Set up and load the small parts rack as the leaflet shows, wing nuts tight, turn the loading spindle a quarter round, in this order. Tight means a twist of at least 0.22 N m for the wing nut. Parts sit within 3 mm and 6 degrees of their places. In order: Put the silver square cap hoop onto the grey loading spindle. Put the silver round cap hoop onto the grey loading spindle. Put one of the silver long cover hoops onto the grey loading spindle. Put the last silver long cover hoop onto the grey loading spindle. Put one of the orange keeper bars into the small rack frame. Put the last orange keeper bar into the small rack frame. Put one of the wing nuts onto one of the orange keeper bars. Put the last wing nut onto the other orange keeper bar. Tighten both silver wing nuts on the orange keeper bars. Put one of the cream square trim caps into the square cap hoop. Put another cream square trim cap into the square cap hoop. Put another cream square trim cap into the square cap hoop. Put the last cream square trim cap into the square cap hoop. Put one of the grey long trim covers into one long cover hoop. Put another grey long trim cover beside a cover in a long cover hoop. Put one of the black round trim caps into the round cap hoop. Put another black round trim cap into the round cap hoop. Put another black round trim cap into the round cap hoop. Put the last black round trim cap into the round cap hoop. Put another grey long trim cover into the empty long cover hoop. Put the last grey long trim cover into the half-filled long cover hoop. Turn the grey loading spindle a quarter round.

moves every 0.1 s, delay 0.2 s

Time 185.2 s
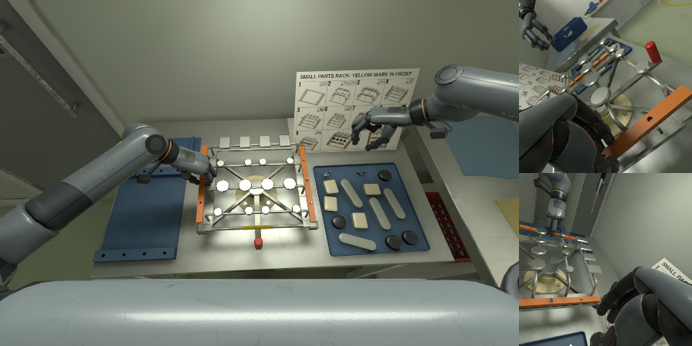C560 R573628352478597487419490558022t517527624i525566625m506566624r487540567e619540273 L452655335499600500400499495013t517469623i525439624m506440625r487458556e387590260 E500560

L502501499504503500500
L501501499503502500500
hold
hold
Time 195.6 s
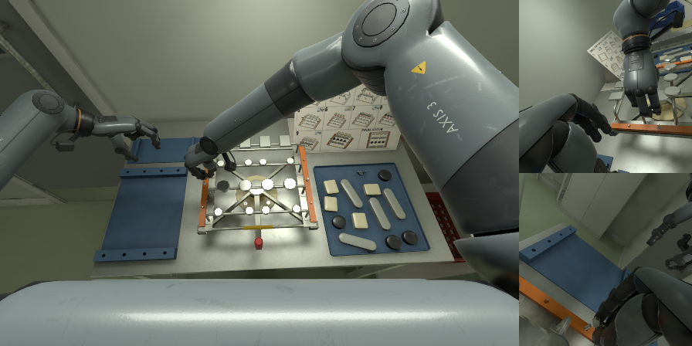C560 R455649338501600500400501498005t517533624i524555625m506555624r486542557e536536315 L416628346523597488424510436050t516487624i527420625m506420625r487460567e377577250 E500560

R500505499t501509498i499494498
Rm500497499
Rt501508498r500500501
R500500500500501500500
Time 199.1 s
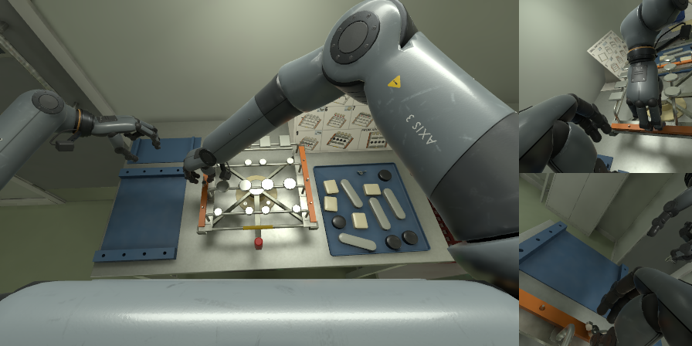C560 R454651338497600499401497510023t517526623i525566625m506566624r487540564e530538314 L416628346523597488424510436050t516487624i527420625m506420625r487460567e377577250 E500560

R552483508500515500500
R559493509500517500500
R563498510499518499500
R563500511499518499500
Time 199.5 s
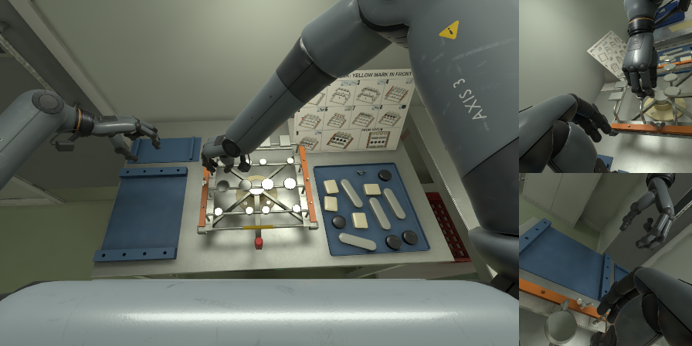C560 R472641341497600500404497528022t517528624i525566625m506566624r487540566e534520312 L416628346523597488424510436050t516487624i527420625m506420625r487460567e377577250 E500560

R563500511500518499500
R563500510500518499500e526490499
R562500509500518499500e528493499
R562501510500518499500e533495498
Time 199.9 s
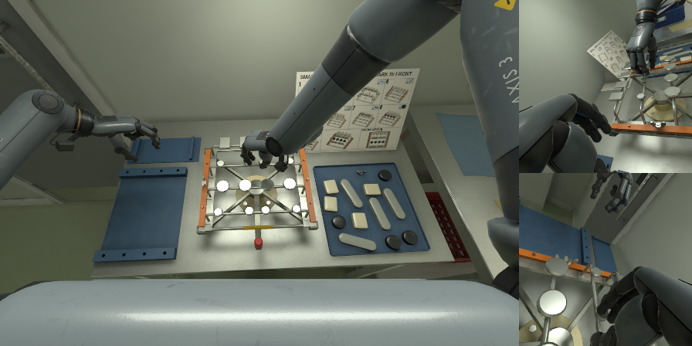C560 R499640345497600500415498553022t517528624i525566625m506566624r487540566e543512311 L416628346523597488424510436050t516487624i527420625m506420625r487460567e376577250 E500560

R562501510500518499500e544499496
R561502510500518499500e553504494
R560509511500517500500e555512493
R559516510500516501500e548519493
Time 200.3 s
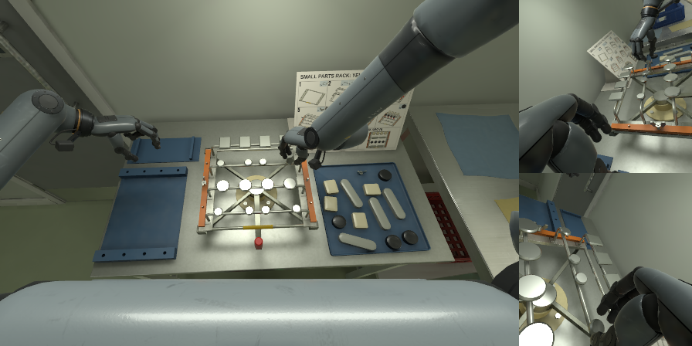C560 R526641349498600501432498574022t517528624i525566625m506566624r487540566e559510310 L416628346523597488424510436050t516487624i527420625m506420625r487460567e377577250 E500560

R558524509500516501500e539524494
R555528509500516500500e529527496
R554531508500516499500e521528498
R552530508500516498500e515527499
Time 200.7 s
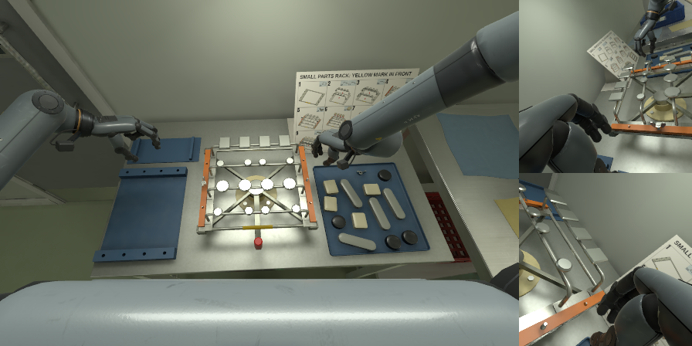C560 R551649354497600501453498588022t517528624i525566625m506566624r487540566e580518307 L416628346523597488424510436050t516487624i527420625m506420625r487460567e376577250 E500560

R552530508500517498500
R551530508500516499500
R551530508500516499500
R549529507500515499500
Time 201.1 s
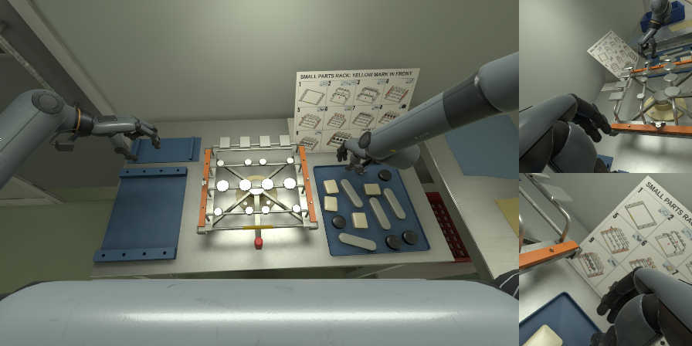C560 R574662357499600501475499597022t517528624i525566625m506566624r487540566e588530306 L416628346523597488424510435050t516487624i527420625m506420625r487460567e376577250 E500560

R537522506501511499500
R523513504501507499500
R511506502
hold
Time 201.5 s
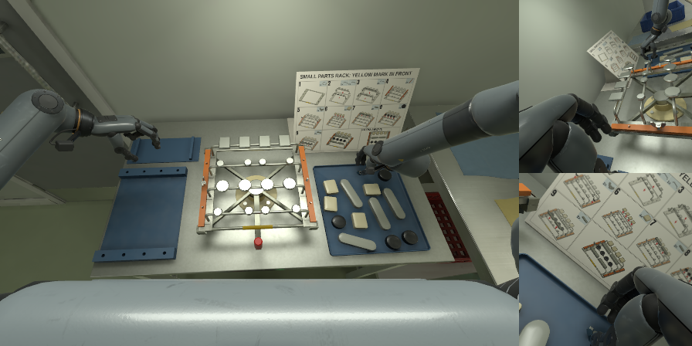C560 R592673360500600501494499600022t517528624i525566625m506566624r487540566e592542305 L416628346523597488424510436050t516487624i527420625m506420625r487460567e376577250 E500560

hold
hold
R499502500
R499506500
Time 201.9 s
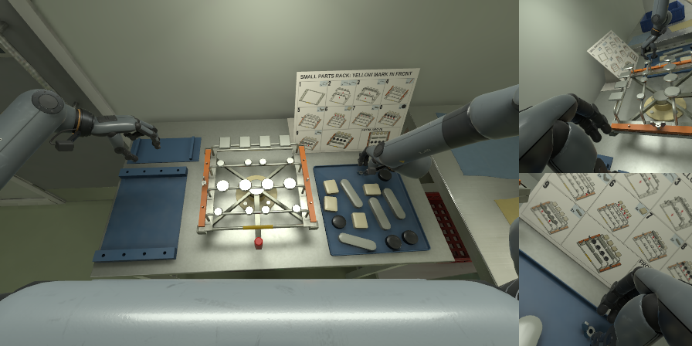C560 R594674360500600501496499600022t517528624i525566625m506566624r487540566e593544304 L416628346523597488424510436050t516487624i527420625m506420625r487460567e377577250 E500560

R499512500
R499516499
R499515499
R500510500
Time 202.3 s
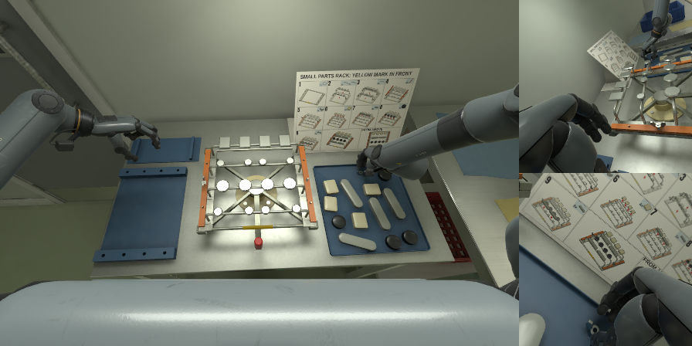C560 R594677360500600501496499600022t517528624i525566625m506566624r487540566e592547305 L416628346523597488424510436050t516487624i527420625m506420625r487460567e376577250 E500560

R500505500
hold
hold
hold
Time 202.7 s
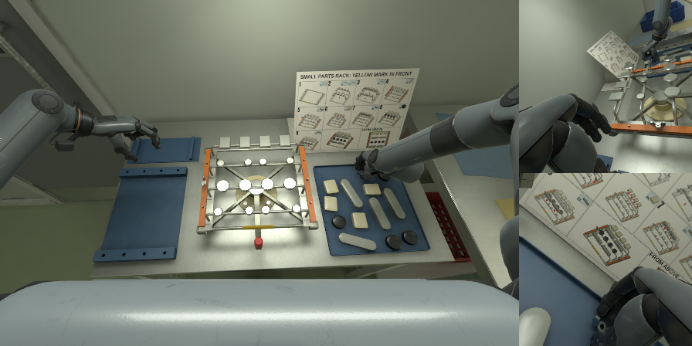C560 R594681360500600501496499600022t517528623i525566625m506566624r487540566e592551305 L416628346523597488424510436050t516487624i527420625m506420625r487460567e376577250 E500560

Rt500502500i500497500m500498500
Rt500504500i499495500m500496500
Ri499494500
Rt500505500i499494500m500496500
Rt500505500i499494500m500496501
Rt500505500i499494500m500496501
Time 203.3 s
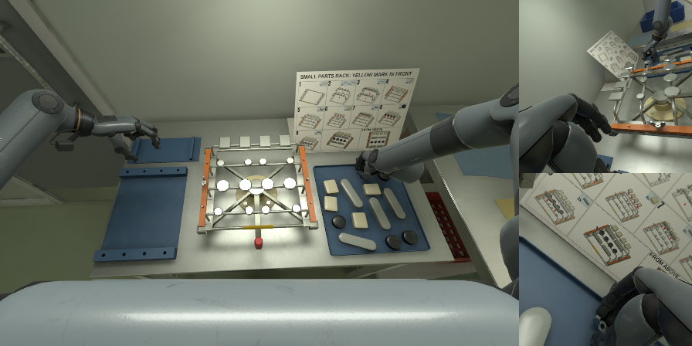C560 R594681360500600501496499600017t516529624i525562625m506563624r487540566e592551305 L416628346523597488424510436050t516487624i527420625m506420625r487460567e377577250 E500560

Rt500506500i499494500m500495500
Ri500498499m500494499
Rt501502499i500499499m500494499
Rt501506499i500496499m500499500
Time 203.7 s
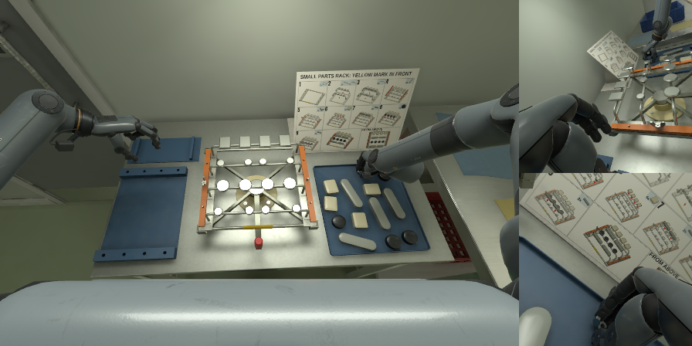C560 R594681360500600501496499600009t516531624i524556626m506558625r487540566e592551305 L416628346523597488424510436050t516487624i527420625m506420625r487460567e377577250 E500560

Rt501510498i499494499m500499499r500500499
Rt501513496i499492498m500498498r500500497
R500502500t501513496
R500497500m500496498r500500497
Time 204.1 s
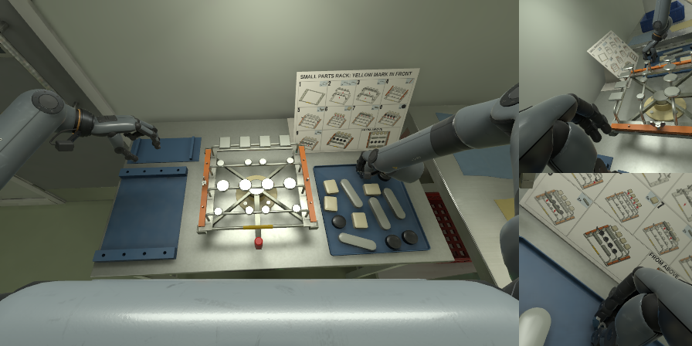C560 R594680360500600501496499600007t516532625i524555625m506555625r487540566e592551305 L416628346523597488424510436050t516487624i527420625m506420625r487460567e377577250 E500560

R498490500500499500500r500500497
R491478497500494500500t502509498i500495498
R482468494500487500500t502508498m500497498r500500497
R469465489500479500500r500501498
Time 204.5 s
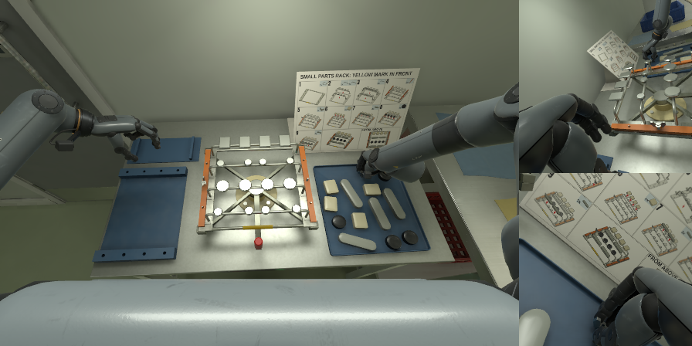C560 R593679360500600501495499600005t516534624i524554625m506556625r487540562e592549305 L416628346523597488424510436050t516487624i527420625m506420625r487460567e376577250 E500560

R458466485500472500500t501510497r500501498
R452467483499468500500i500494498m500496499r500501498
R450468483499467500500t501511497r500501498
R450470484499467501500
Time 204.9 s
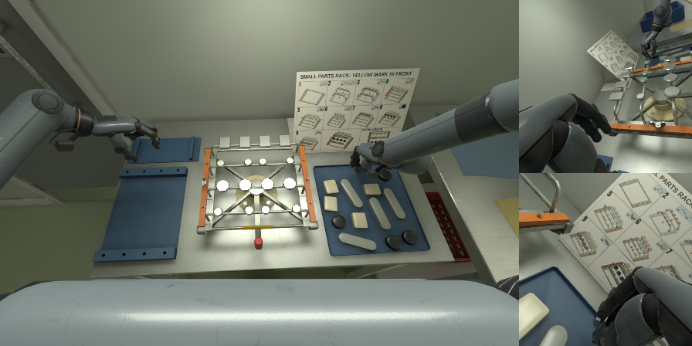C560 R581665356501600501467499594006t516533624i524555625m506556624r487541559e596535302 L416628346523597488424510436050t516487624i527420625m506420625r487460567e376577250 E500560

R450469483499466501500r500501499
R450469483500466501500r500501499
R450470483500467501500e514501487
R456479485500471500500e510509493
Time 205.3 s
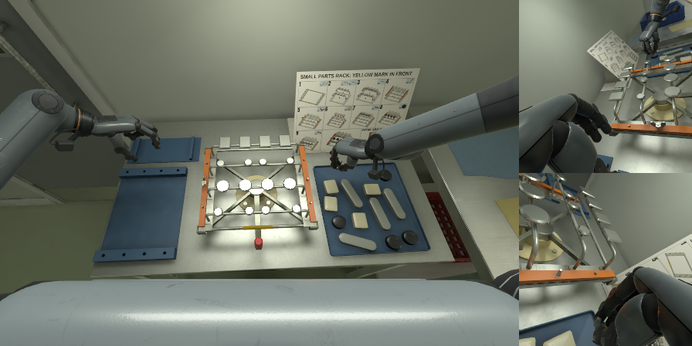C560 R559652348501600501426500567005t516534624i524555625m506556625r487542558e599526297 L416628346523597488424510436050t516487624i527420625m506420625r487460567e376577250 E500560

R462490487499476500500e505514499
R476510492499484501500e500521505
R487525496499491501500t502509498e497528509
R495527498m500495498e497524507
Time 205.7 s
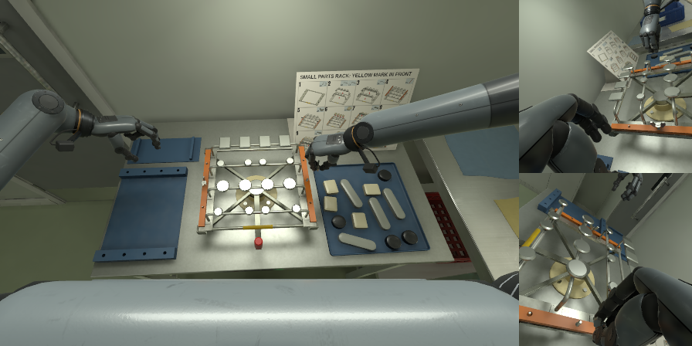C560 R540643342501600501405500530005t516534624i524555625m506556625r486543557e603528295 L416628346523597488424510436050t516487624i527420625m506420625r487460567e376577250 E500560

R499520499m500496498e499517503
R500510499t501509498i500495498r500500501e499509502
Rt501508498r500499501e499501501
Rr500499502
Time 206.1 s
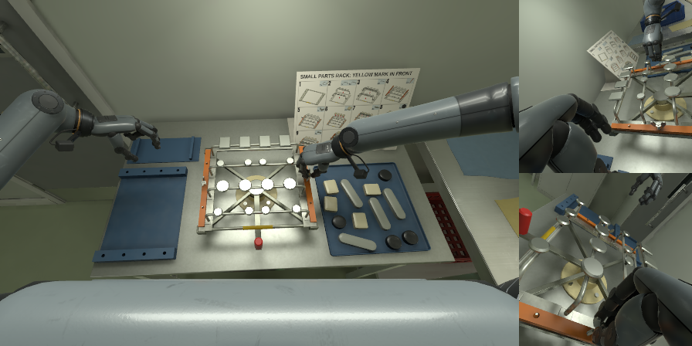C560 R537652341500600500403500523005t516533624i524555625m506556625r486543557e601537297 L416628345523597488424510435050t516487624i527420625m506420625r487460567e376577249 E500560

hold
R500500501501501500500
R500502500501506500500
R499504499501511500500
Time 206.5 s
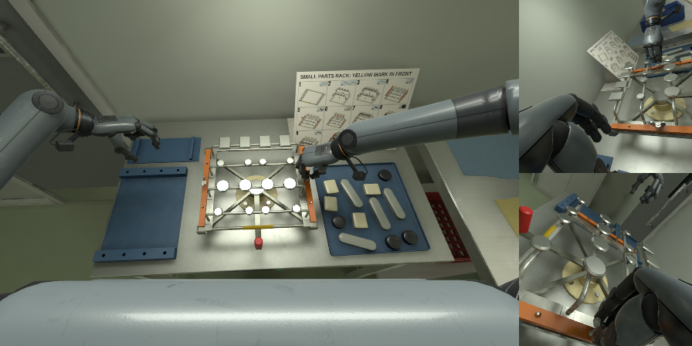C560 R537653341500600501403500523006t516533624i524555625m506556624r487542559e601538298 L416628346523597488424510436050t516487624i527420625m506420625r487460567e377577250 E500560

R499503499501508500500
R500502500501503500500
R500504500
R501506500
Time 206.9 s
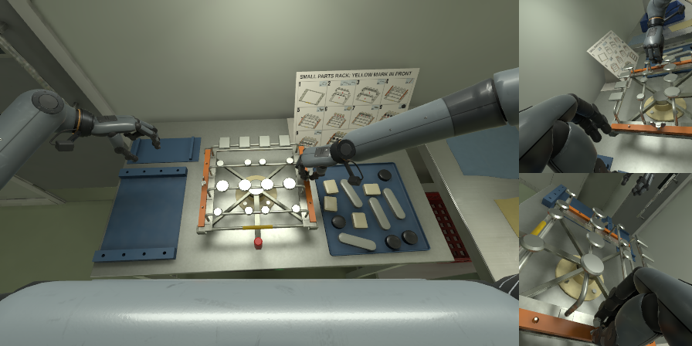C560 R536654341500600502406499533006t516533624i524555625m506556624r487542559e596533302 L416628346523597488424510436050t516487624i527420625m506420625r487460567e376577250 E500560

R501504500
hold
hold
hold
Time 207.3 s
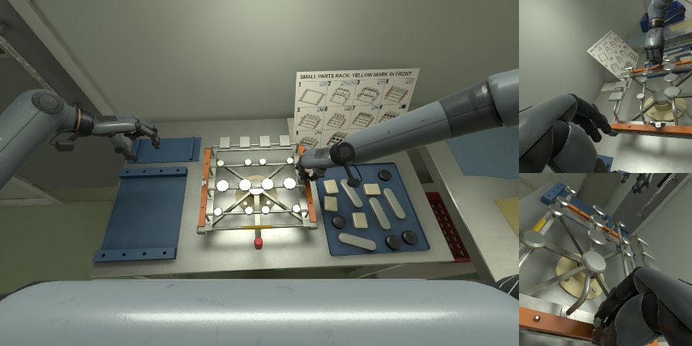C560 R537656341500600502406499533006t516533624i524554625m506555624r487542559e595534302 L416628346523597488424510436050t516487624i527420625m506420625r487460567e376577250 E500560

R500502500
R500504500501500499500
R500505500
R500504500
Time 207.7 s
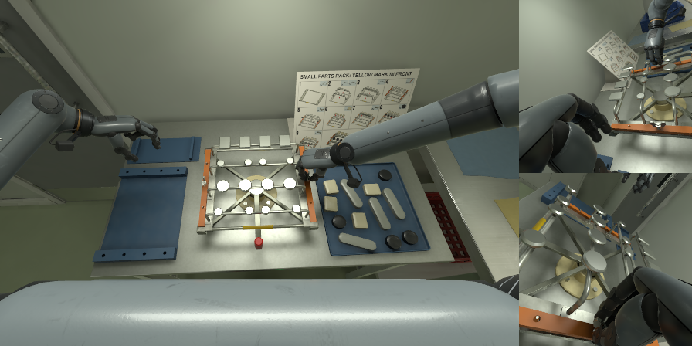C560 R537656341500600502406499533006t516533624i524554625m506555624r487542559e595534302 L416628346523597488424510436050t516487624i527420625m506420625r487460567e377577250 E500560

hold
hold
R500500501t501508498i500497499m500498499
Rt500503500i500499500m500499500
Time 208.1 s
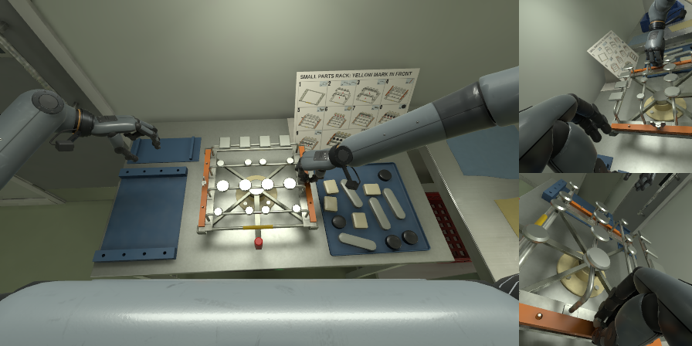C560 R537658341501600503406500533006t516533624i524554625m506555624r487542559e593534304 L416628346523597488424510436050t516487624i527420625m506420625r487460567e376577250 E500560

Rt500499500i500501500m500501500
Rt500499500i500501500m500501500
Rt500498500i500502500m500502500
R500499500t500498500i500503500m500503500
R500494500t500495499i501507500m500506500r500500501
R500487500t500494499i501510500m500508500r500499504
R500474499t500497499i501508500m500507500r500499505
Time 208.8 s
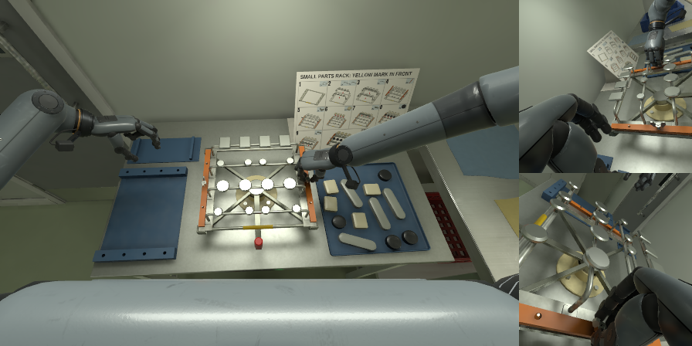C560 R537658341501600503406500533011t516530625i524557625m506557624r487542559e593534304 L416628346523597488424510436050t516487624i527420625m506420625r487460567e376577250 E500560

R500463499t501500500r500499505
R500464499r500499504
R501473499
R500486499t500501500r500500502
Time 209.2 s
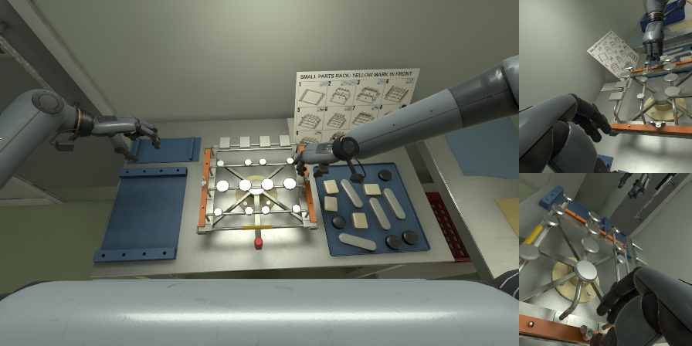C560 R536647341501600504406499533024t516525624i525566625m506565624r487541564e594525301 L416628346523597488424510436050t516487624i527420625m506420625r487460567e376577250 E500560

R500496500
hold
hold
hold
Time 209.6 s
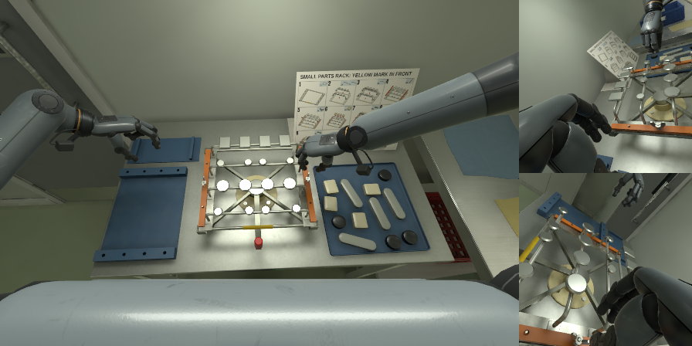C560 R536640341501600503406500533023t517527624i525566625m506566624r487540566e596520298 L416628346523597488424510436050t516487624i527420625m506420625r487460567e376577250 E500560

Rt500496500i501506501m500497498
Rt500484502i502518503m500485486
Rt500470501i503529501m500477468
Rt500467498i503529498m500483462
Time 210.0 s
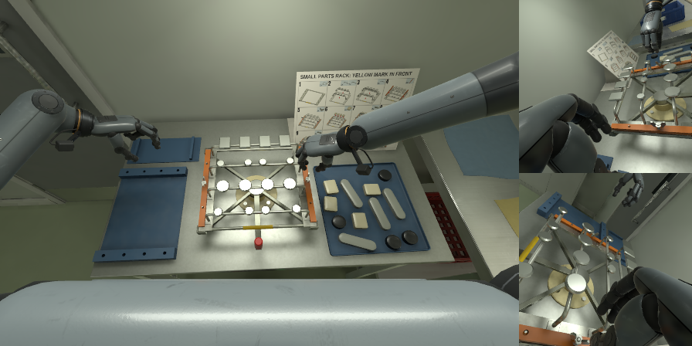C560 R536640341501600503406500533023t517526624i525567625m506565624r487540567e596520298 L416628346523597488424510436050t516487624i527420625m506420625r487460567e376577250 E500560

Rt500474496i502522496m500493466
hold
hold
Rm500500497
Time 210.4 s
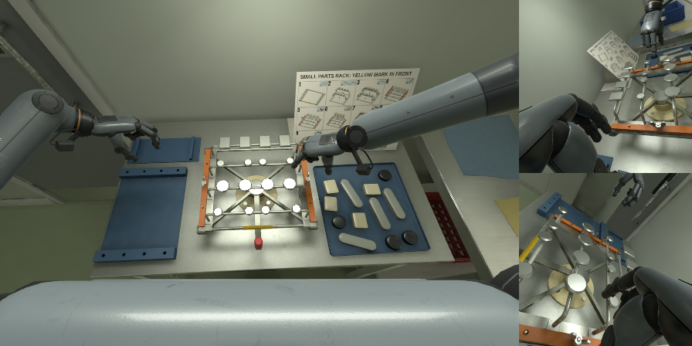C560 R536640341501600503406500533063t517493624i528600625m506544584r487540567e596520298 L416628346523597488424510436050t516487624i527420625m506420625r487460567e376577250 E500560

hold
Lt500502500i500496501m500504498
Lt500510501i501488502m500520488
Lt501519500i502483501m500533469
Lt501520499i502480498m500529459
